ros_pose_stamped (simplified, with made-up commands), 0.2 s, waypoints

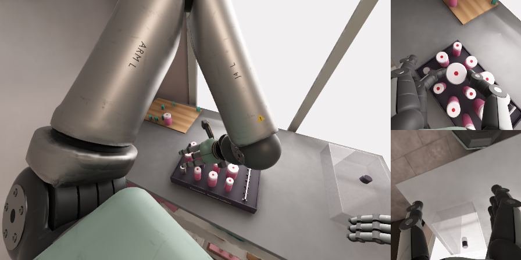R 453 -254 149, 0 0 -100, 0 100 0, 126, tips 0 -75 145, 23 74 147, 0 74 147, -23 74 147. L 405 259 143, 25 58 -77, 91 -41 -1, 33, tips 0 27 145, 23 -78 145, 0 -24 146, -23 -84 143. Base. Head 40 44. Camera 117 52 590, 55 47 -69, 65 -76 0
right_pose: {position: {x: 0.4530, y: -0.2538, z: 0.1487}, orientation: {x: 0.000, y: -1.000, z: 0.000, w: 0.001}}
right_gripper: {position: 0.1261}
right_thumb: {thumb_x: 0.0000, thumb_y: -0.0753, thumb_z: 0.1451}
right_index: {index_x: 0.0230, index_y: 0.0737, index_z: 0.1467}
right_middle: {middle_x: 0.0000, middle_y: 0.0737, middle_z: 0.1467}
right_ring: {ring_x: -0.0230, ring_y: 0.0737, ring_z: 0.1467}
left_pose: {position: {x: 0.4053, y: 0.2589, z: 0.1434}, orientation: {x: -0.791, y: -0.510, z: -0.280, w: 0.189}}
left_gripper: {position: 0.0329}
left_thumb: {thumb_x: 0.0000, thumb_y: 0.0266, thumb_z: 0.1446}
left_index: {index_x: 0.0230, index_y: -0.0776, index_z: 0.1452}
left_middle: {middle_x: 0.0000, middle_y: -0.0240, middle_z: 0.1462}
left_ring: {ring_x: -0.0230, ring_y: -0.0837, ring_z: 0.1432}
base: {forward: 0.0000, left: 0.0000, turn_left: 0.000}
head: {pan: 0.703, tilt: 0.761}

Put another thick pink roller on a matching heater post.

right_pose: {position: {x: 0.4528, y: -0.2538, z: 0.1486}, orientation: {x: 0.000, y: -1.000, z: 0.000, w: 0.001}}
left_pose: {position: {x: 0.4056, y: 0.2589, z: 0.1381}, orientation: {x: -0.786, y: -0.507, z: -0.293, w: 0.197}}
left_gripper: {position: 0.0183}
left_thumb: {thumb_x: 0.0000, thumb_y: 0.0056, thumb_z: 0.1371}
left_index: {index_x: 0.0230, index_y: -0.0782, index_z: 0.1448}
left_middle: {middle_x: 0.0000, middle_y: 0.0077, middle_z: 0.1326}
left_ring: {ring_x: -0.0230, ring_y: -0.0887, ring_z: 0.1397}
